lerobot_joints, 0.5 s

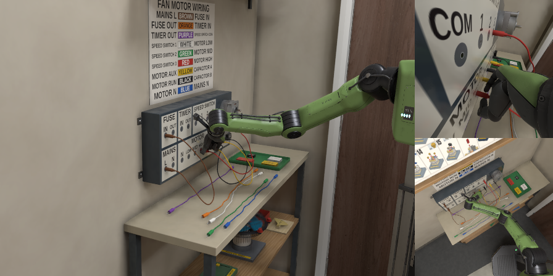R joints 23 52 67 -104 131, 400 -698 151, 21 -40 -89, -86 -51 3, 8, tips 16 30 107, 18 63 108, 6 44 67, -10 42 59. Torso joints 786. Base. Camera 1308 675 647, -54 -80 -25, -83 55 2
{"j1.pos": 23.0, "j2.pos": 52.0, "j3.pos": 67.4, "j4.pos": -103.6, "j5.pos": 131.0, "grip.pos": 9, "thumb_x.pos": 15.6, "thumb_y.pos": 30.3, "thumb_z.pos": 107.0, "index_x.pos": 17.7, "index_y.pos": 63.2, "index_z.pos": 107.8, "middle_x.pos": 6.4, "middle_y.pos": 44.0, "middle_z.pos": 67.3, "ring_x.pos": -10.0, "ring_y.pos": 41.6, "ring_z.pos": 59.2, "t1.pos": 785.9, "forward.pos": 0.0, "left.pos": 0.0, "turn_left.pos": 0.0}

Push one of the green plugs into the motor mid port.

{"j1.pos": 20.4, "j2.pos": 52.8, "j3.pos": 73.9, "j4.pos": -110.0, "j5.pos": 132.3, "grip.pos": 12, "thumb_x.pos": 17.3, "thumb_y.pos": 28.1, "thumb_z.pos": 106.7, "index_x.pos": 17.6, "index_y.pos": 65.6, "index_z.pos": 107.8, "middle_x.pos": 6.3, "middle_y.pos": 44.0, "middle_z.pos": 73.3, "ring_x.pos": -10.0, "ring_y.pos": 40.7, "ring_z.pos": 65.7, "t1.pos": 786.0, "forward.pos": 0.0, "left.pos": 0.0, "turn_left.pos": 0.0}
